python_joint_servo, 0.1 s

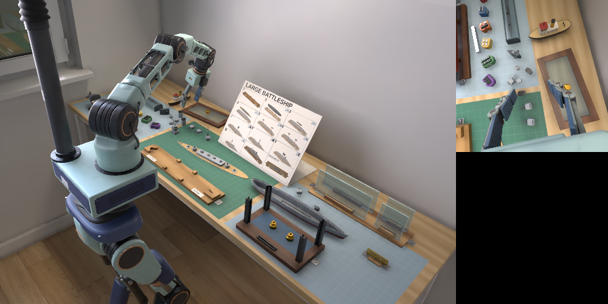R joints -26 67 4 48 19 59 -78, 621 406 114, -4 35 -94, 100 10 -1, 80. Torso joints 408. Base. Camera -414 -934 936, 58 60 -55, 73 -68 4
arm.servo_j([-0.446, 1.168, 0.065, 0.840, 0.327, 1.029, -1.357])
arm.gripper.move(0.080)
torso.move(0.408)
base.move(0.000, 0.000, 0.000)

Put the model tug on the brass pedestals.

arm.servo_j([-0.447, 1.172, 0.064, 0.834, 0.327, 1.031, -1.354])
base.move(0.002, 0.006, 0.000)
